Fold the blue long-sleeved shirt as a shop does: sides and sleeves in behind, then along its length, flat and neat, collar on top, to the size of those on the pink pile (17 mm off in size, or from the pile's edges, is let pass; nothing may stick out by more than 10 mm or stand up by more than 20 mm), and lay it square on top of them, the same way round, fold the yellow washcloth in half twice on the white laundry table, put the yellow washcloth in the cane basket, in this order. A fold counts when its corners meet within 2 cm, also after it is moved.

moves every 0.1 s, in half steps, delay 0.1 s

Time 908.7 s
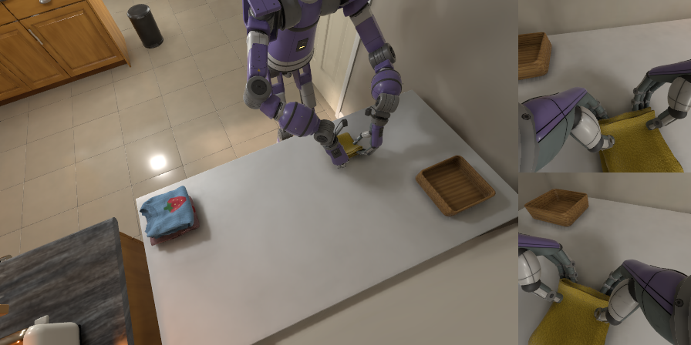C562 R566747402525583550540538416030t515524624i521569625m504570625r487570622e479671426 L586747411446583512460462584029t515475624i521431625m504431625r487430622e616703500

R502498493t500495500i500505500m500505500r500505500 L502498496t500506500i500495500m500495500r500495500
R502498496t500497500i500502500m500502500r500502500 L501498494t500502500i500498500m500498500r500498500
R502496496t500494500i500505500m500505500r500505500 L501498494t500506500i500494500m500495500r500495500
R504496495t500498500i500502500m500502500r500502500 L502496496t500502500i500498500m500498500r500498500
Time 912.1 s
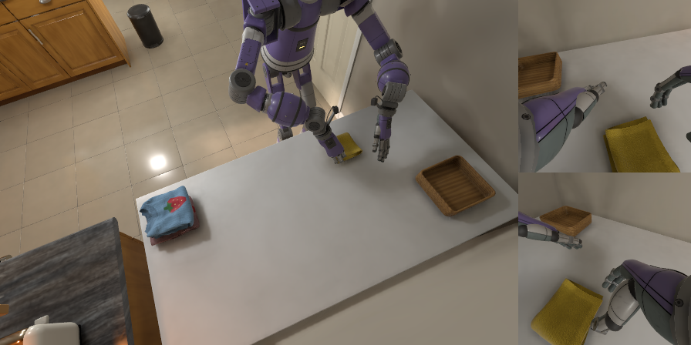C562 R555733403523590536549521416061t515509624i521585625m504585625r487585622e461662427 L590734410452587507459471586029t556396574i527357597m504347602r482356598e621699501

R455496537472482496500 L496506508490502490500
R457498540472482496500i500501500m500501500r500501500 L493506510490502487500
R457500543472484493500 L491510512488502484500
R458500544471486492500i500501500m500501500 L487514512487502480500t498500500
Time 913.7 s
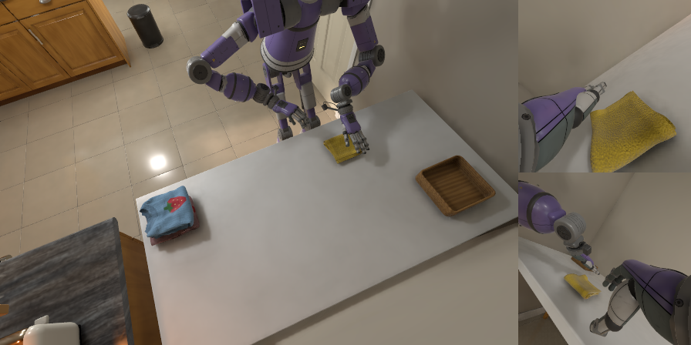C562 R521736444553577464560436452068t515505624i521588625m504589625r488589622e420673465 L575753421510595470464531588029t556396574i527357597m504347602r482356597e610715516

R478520547486498485500r500501500 L489522506492498489500e480512507
R480522543486500485500t500499500i500502500m500501500r500502500 L490524507493496490500e479512509
R482524542488500487500r500501500 L490522507493496490500t500500501
R482524539489500488500t500498500m500501500r500501500 L492520506493498490500
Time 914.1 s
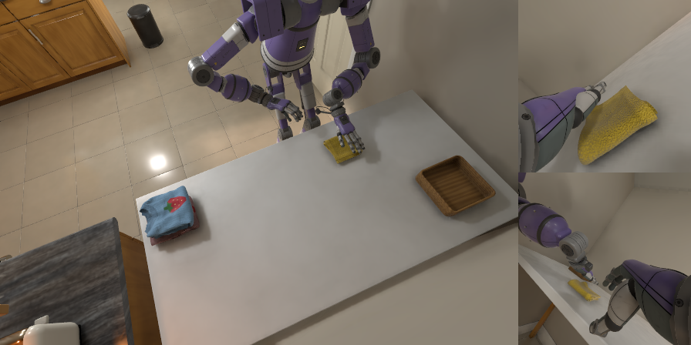C562 R516741454561566457552425460071t514504624i521590625m504590625r488590622e420679468 L573758422518592465465540585029t555396574i527357597m504347602r482356597e605718518

R484522535487500490500m500501500e512530506 L494520505493498490500
R487520532490500490500 L494518505494498492500
R493510518 L497510502496498495500t501500500
hold
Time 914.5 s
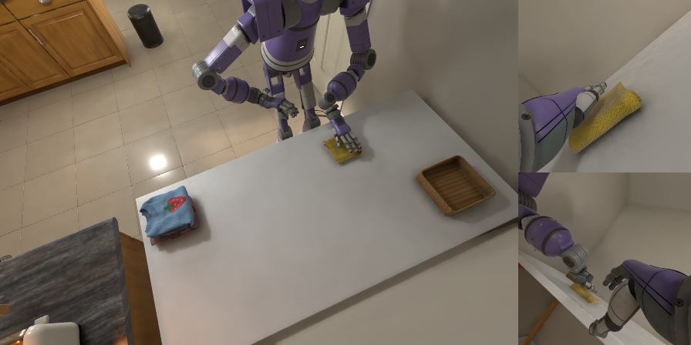C562 R513744461566557452546418466073t514503624i521590625m504590625r488591622e423685469 L572761423525588460467546582029t556396575i527357597m504347602r482356597e602719518

hold
Lt497499500
hold
hold
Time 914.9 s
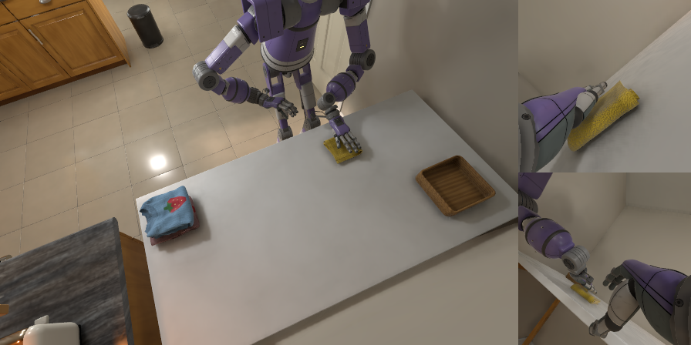C562 R513745461566557452546418466073t514503624i521590625m504591625r488591622e423684469 L572762423525588460467546582029t554396575i527357597m504347602r482356597e602719518

L498502504t501500500
L494504509
L496506511
L497508510502502499500t501500500
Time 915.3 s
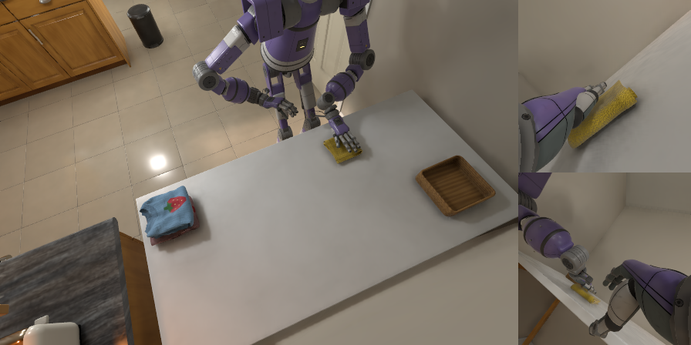C562 R513745461566557452546418466073t514503624i521590625m504591625r488591622e423684469 L571763425525588461467546582029t556396575i527357597m504347602r482356597e602719520

L498510507
L496512505
L498514504t497499500
L500512503
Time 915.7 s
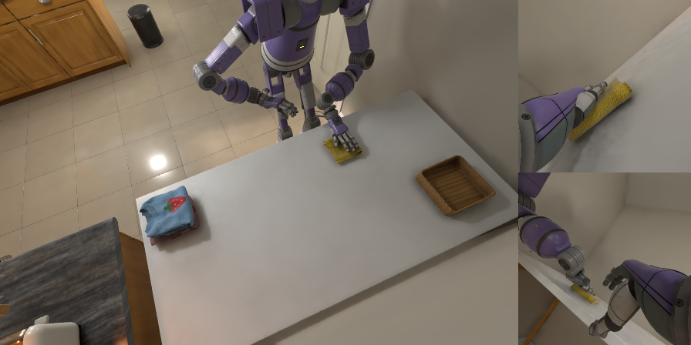C562 R513745461566557452546418466073t514503624i521590625m504591625r488591622e423684469 L571765426526588461468546583030t557396574i527357597m504347602r482356597e601720520

L498508501
Lt501500500
L500500500
hold
Lt501500500
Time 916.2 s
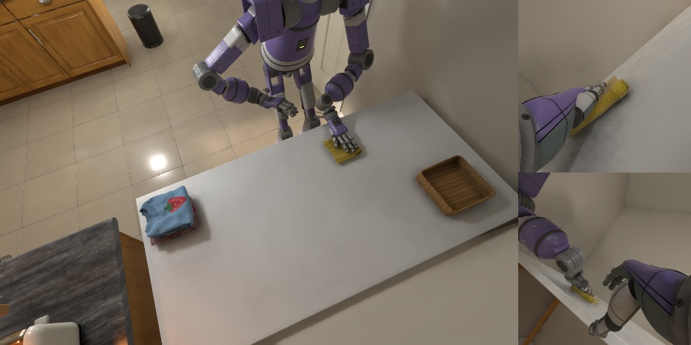C562 R513745461566558452546418466073t514503624i521590625m504591625r488591622e423684469 L571766426525588461468546583029t556396574i527357597m504347602r482356597e601720521

hold
L500506500
L500512500t497499500
L500514500t496499500
L501512502t497499500
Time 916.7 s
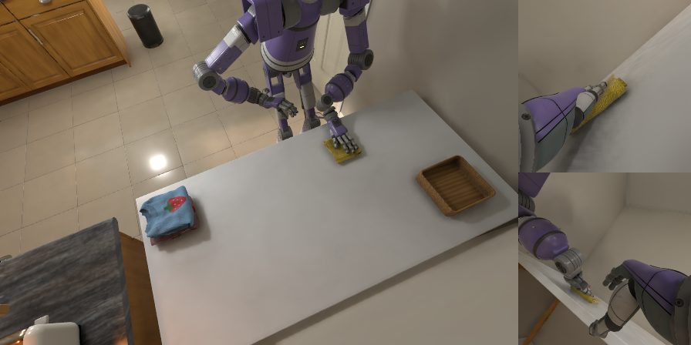C562 R513745461566558452546418466073t514503624i521590625m504591625r488591622e423684469 L571768426525588461468546583029t555396574i527357597m504347602r482355597e600720521

L501512502t501501500
L501512502
R500502500 L501510502
L501510502t503501501
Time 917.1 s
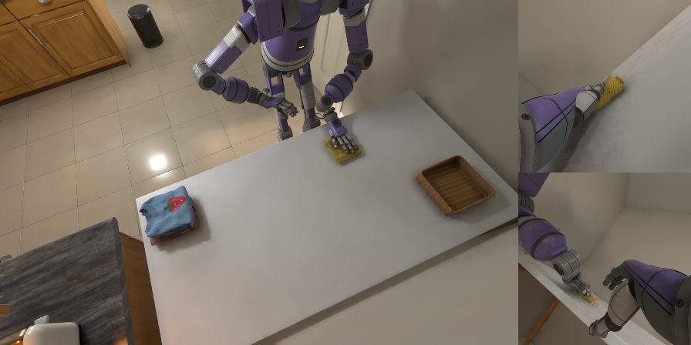C562 R513745461566558452546418466073t514503624i521590625m504591625r488591622e423685469 L571769426525588460467547582029t554395573i527356596m504346602r482355597e600720521

L501512502
Lt503502502
L501512502
Lm500501501
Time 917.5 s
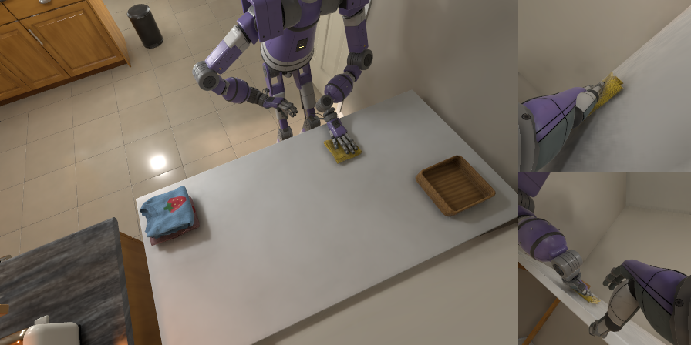C562 R513745461566557452546418466073t514503624i521590625m504591625r488591622e423685469 L571769426525588459467547582029t555395573i527356596m504346601r482355597e600720521

L501512502i500502502r501500501
Lt502503503
hold
L501514502t503503503i500502502r500501501
Lm500501501r500501501
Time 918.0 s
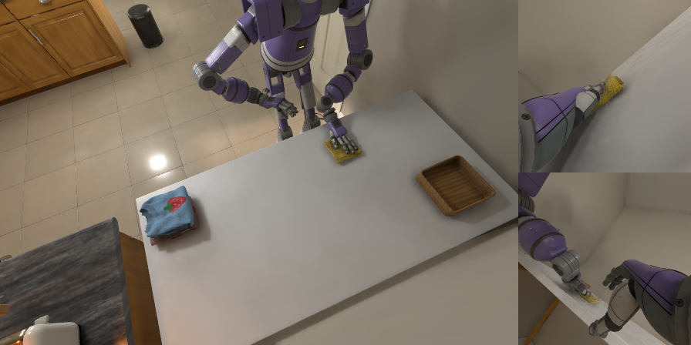C562 R513745461566557452546418466073t514503624i521590625m504591625r488591622e423685469 L571769426524588459467547582029t555396574i527356596m505346602r483355597e600720521

hold
Lt503503503
Li500502503
hold
Lt504503503
Li499502502m499501501r500501500
L502514503
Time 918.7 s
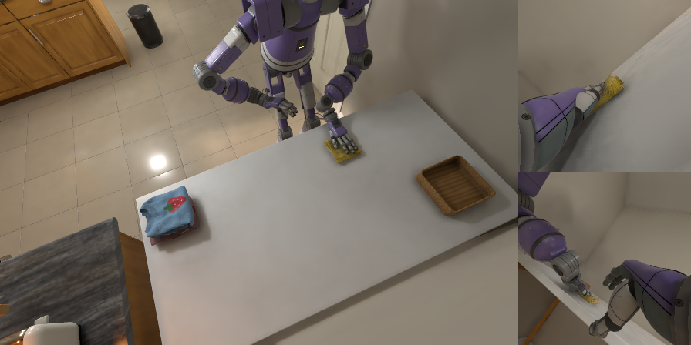C562 R513745461566557452546418466073t514503624i521590625m504591625r488591622e423685469 L571769426524588459467547582029t555396574i527357597m504346602r483355597e600721521

hold
Lm500501501r499501501
hold
L502510503506498498500i500502502
L502506503508500497500
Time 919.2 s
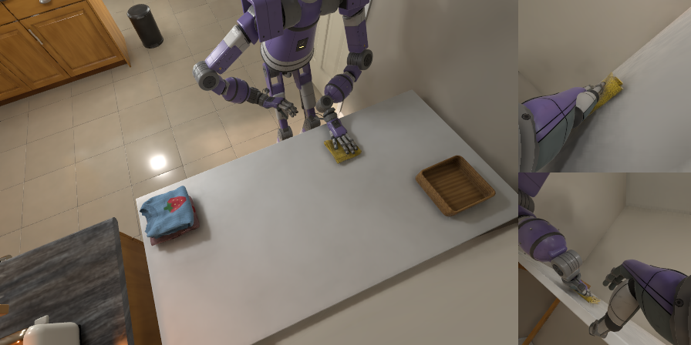C562 R513745461566557452546418466073t514503624i521590625m504591625r488591622e423685469 L571769426525588459467547582029t556396574i526357597m504347602r482355597e600721521

L504506502508506497500
L505508504506514498500i500501502r500500501
L506510505503518498500t502502502m501501501
L505510506503520498500i501501502
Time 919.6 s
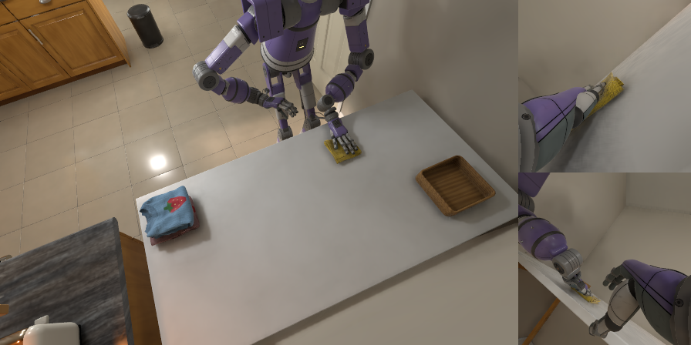C562 R513745461566557452546418466073t514503624i521590625m504591625r488591622e423685469 L572768426523589460473546585030t556397575i526356597m504347602r482355598e604719522

L503510508504522499500r501501500
L503510508504522499500i501501501
L503510508502522499500i501500500m501500501
L502510509502524499500i501499499
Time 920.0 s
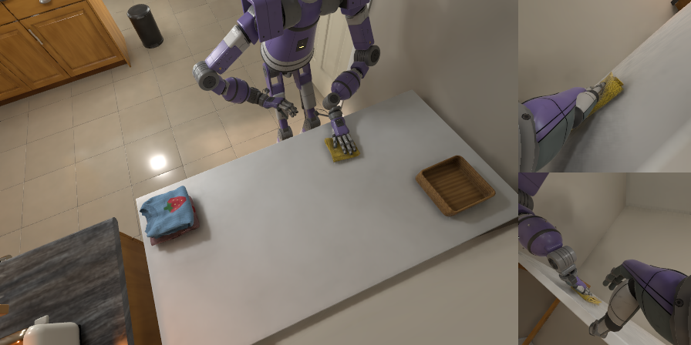C562 R513745461566557452546418466073t514503624i521590625m504591625r488591622e423685469 L572768427516589456487546588029t556396575i526357598m504347602r482356597e610717524

L500510510503526498500t502502501i501499499
L499510508503526498500i501500499m500501501e534480499
L499510508503526498500i501500499r500500501
L500510510503526498500t504502502i501500499
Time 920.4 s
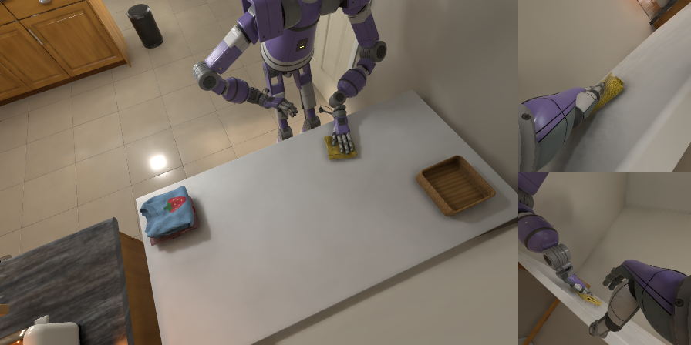C562 R513745461566558452546418466073t514503624i521590625m504591625r488591622e423685469 L572768428509589454502546589029t554396574i527356597m505347602r482356597e617712525

L498510511502526499500t504502502i501500498r500500501
L497510510502528499500t504502502i501500498
L497510510503528498500i501499497
L499510508503528498500i502498496
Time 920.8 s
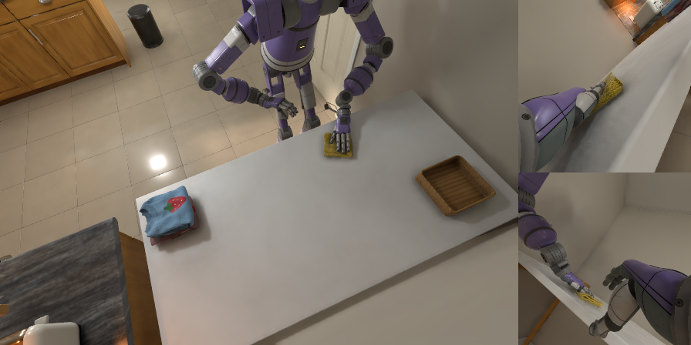C562 R513745461566557452546418466073t514503624i521590625m504591625r488591622e423685469 L571768430500589454519546587029t555396574i526357597m504347602r482355598e623708525

L497510510502528499500i502497494m500501500
L496510511500528497500i502497493
L493510510502528496500t504503501i502496492
L494508509502530496500i501497493
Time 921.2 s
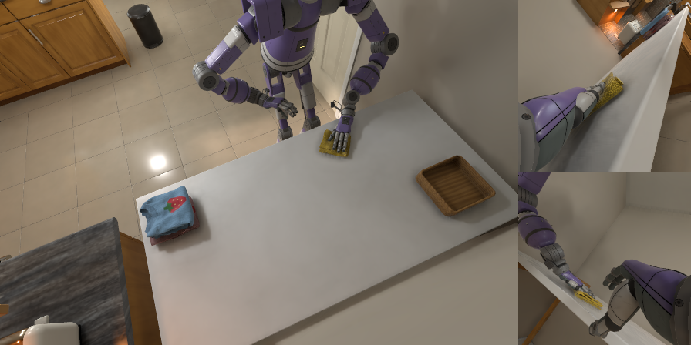C562 R513745461566557452546418466073t514503624i521590625m504591625r488591622e423685469 L570769431490589455537545581030t555396574i528353592m504347601r482355598e627705524

L494508509500530497500i500499498m500500501
L493510510500528497500t505503502i499502504
L492510509500530497500t504503502i499503506r501500500
L492508509500528497500
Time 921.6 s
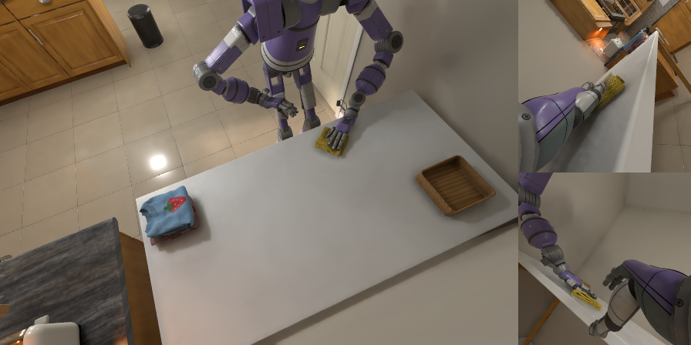C562 R513745461566557452546418466073t514503624i521590625m504591625r488591622e423685469 L568769432482589458552545573032t555396574i528353591m504346601r482355598e629702522

L490510510500528497500t504503502i499503505
L490510510500528497500t504503502i499503504m501501501r500501500
L490510510500528497500t503502503i499503504
L487510510500528497500i499503503
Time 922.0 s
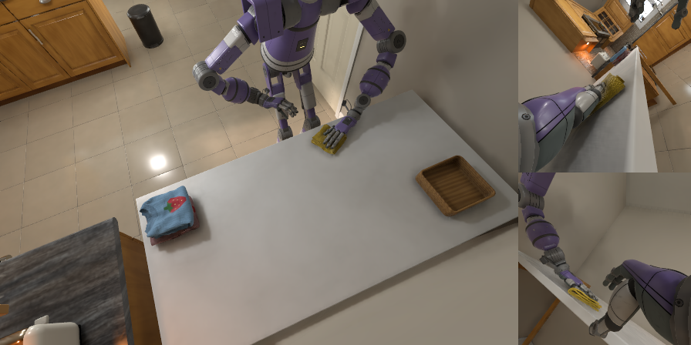C562 R513745461566557452546418466073t514503624i521590625m504591625r488591622e423685469 L566768434473589462565546561030t554396574i527356596m504346602r483355597e630700519

L487510510499528496500t504503502m501501501
L487510510499528496500t505504501i500502503
L487510510499526496500t506504501e489504483
L487510510499526496500i501502503
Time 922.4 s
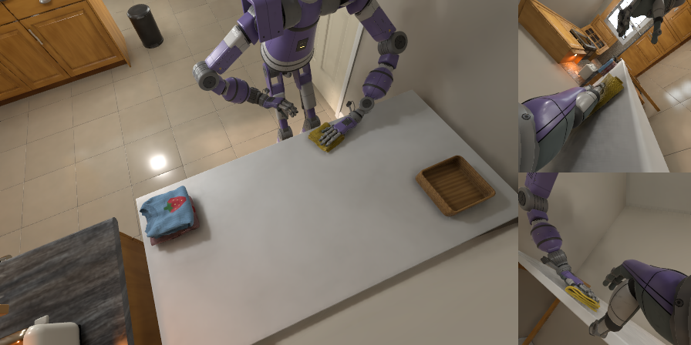C562 R513745461566557452546418466073t514503624i521590625m504591625r488591622e423685469 L563768436466589468576546547030t554396574i526356597m505347602r483356597e629699515

L484510509500526497500t502502502i501501501
L484510509499524496500t500501502i501500500
L484510509498522497500t498500502
L484510509498524497500t498500503i501502501
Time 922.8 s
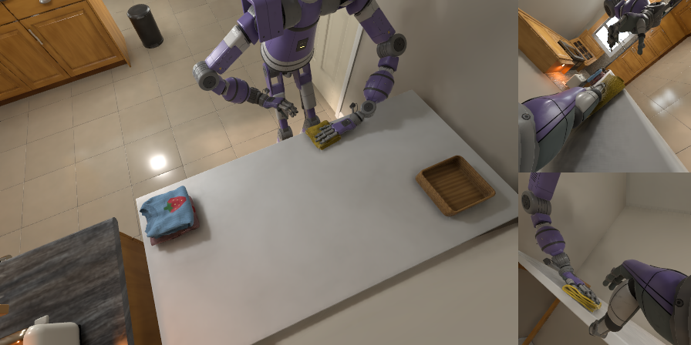C562 R513745461566558452546418466073t514503624i521590625m504591625r488591622e423685469 L560768437461589475583546533030t552396574i526356596m505347602r483356597e627699510

L486510508499522496500t498500503i501501501
L486510508499520496500t500501502i501502501r499500501
L486510508498520497500t502502501i501503502
L486508508498520497500t502502501r500500501
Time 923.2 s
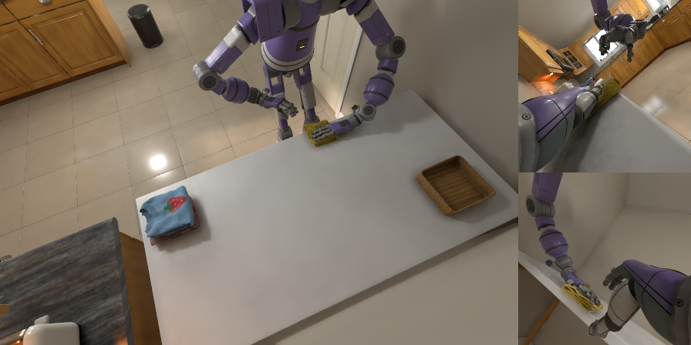C562 R513745461566557452546418466073t514503624i521590625m504591625r488591622e423685469 L557768439458588481587546520028t548394575i527356596m505347602r482355597e624699506

L492508506499512496500t505502501
Lt505502501i501503503
Lm499500500
Lt502501501i501503504
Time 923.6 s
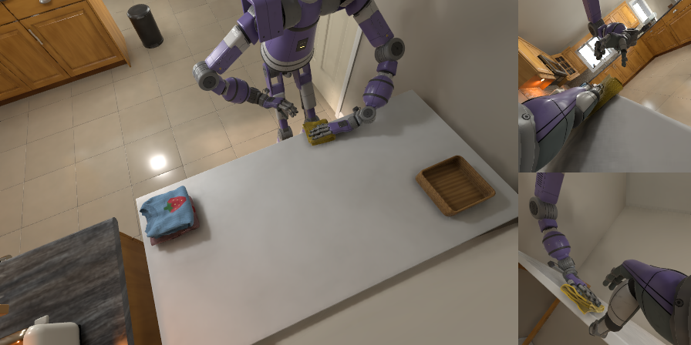C562 R513745461566557452546418466073t514503624i521590625m504591625r488591622e423685469 L556768439456589484588546514027t549395575i527358597m504347602r482355597e624699504

hold
Lt501501501i501502503
L498502501t502501500i501501502
L498494501r501501500
L498488501t502501500
L500484503t500500501i501501501
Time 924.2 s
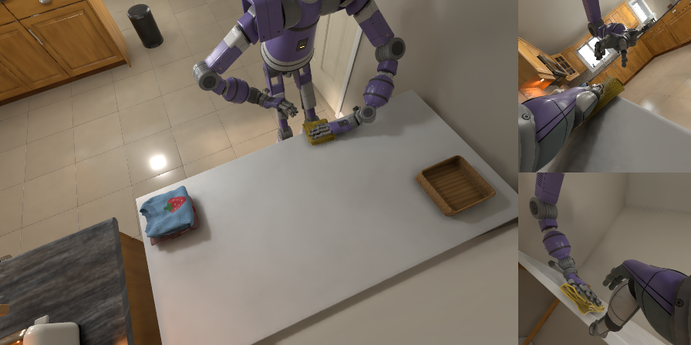C562 R513745461566558452546418466073t514503624i521590625m504591625r488591622e423685469 L556767440457589484588545514028t550395575i527358598m504347602r482356598e625698504

L501480502i501500500r500499499
L500476500499498498500t502500500i500499499
R500500500 L502474499502490496500t505501499i499498498
L504474502504484495500t505501499
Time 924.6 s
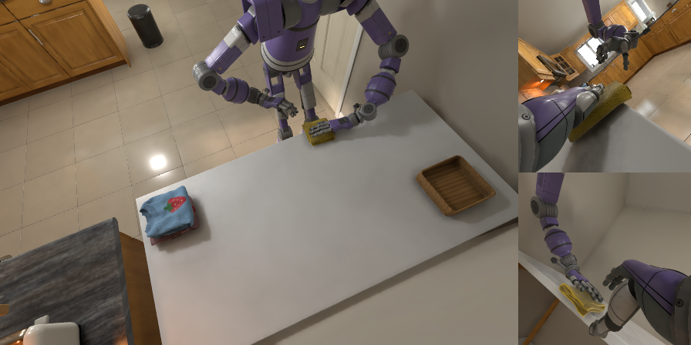C562 R513745461566557452546418466073t514503624i521590625m504591625r488591622e423685469 L556762440459589483589544515028t551395575i528357598m504347602r483355597e629694505

L507474502504482495500
L510474503505480494500
L514474502506480491500
L514472502506480491500
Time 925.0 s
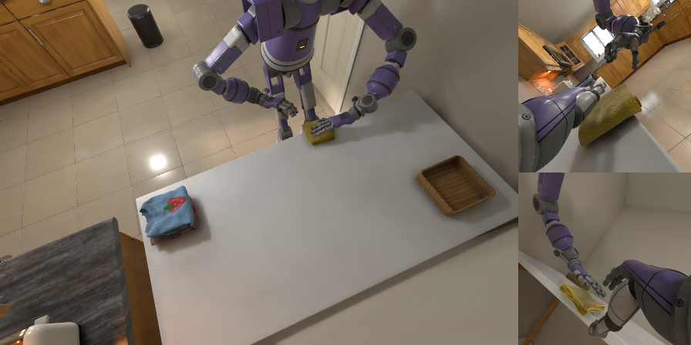C562 R513745461566557452546418466073t514503624i521590625m504591625r488591622e423685469 L559756440468593480587537532029t555396574i527356597m504347602r483355597e635686506

L515470503505480494500
L517470502505480494500
L515472503505480494500
L515470503507478492500
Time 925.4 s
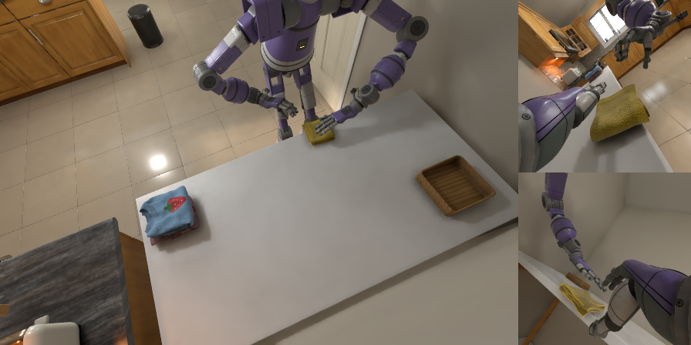C562 R513745461566557452546418466073t514503624i521590625m504591625r488591622e423685469 L562750440475595479584532545029t555396574i527356597m504347602r483355597e640670502

L515468503510474493500
L520470503512472493500
L523472500512470493500
L523472500512468493500e477430473
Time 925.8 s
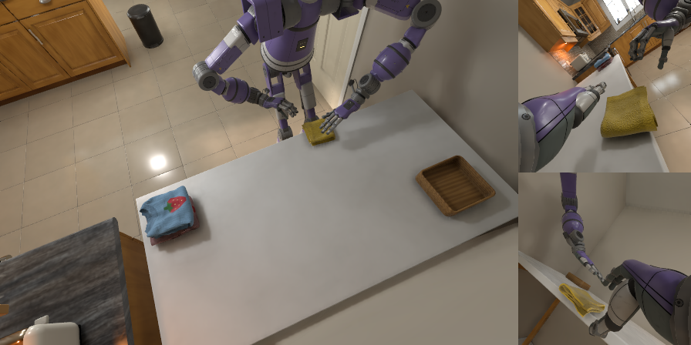C562 R513745461566557452546418466073t514503624i521590625m504591625r488591622e423685469 L566744441483597482574524563029t555396574i527356597m504347602r483355597e635647490

L520472503512468493500e488452491
L518472501512468493500e494462499
L518472501512470493500e497462502
L518472501512472493500e494464502
